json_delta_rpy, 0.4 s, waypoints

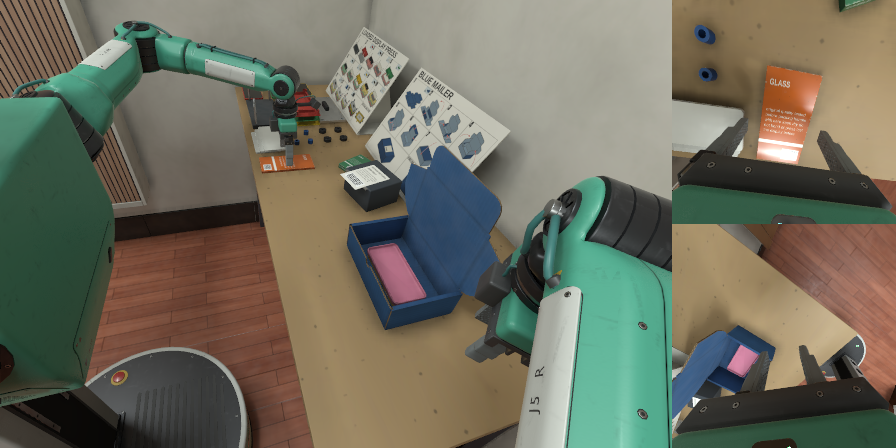R 627 -240 216, 1 16 -99, -70 -70 -12, 44. L 518 505 43, 0 0 -100, -2 -100 0, 102. Base. Camera 365 -372 573, 27 68 -68, 95 -29 8

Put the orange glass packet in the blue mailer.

{"right": {"position": {"x": -0.2, "y": 0.1, "z": 0.1}}, "left": {"position": {"x": 0.2, "y": -3.1, "z": -33.3}}, "base": {"forward": 0.0, "left": 0.1, "turn_left": 0.0}}
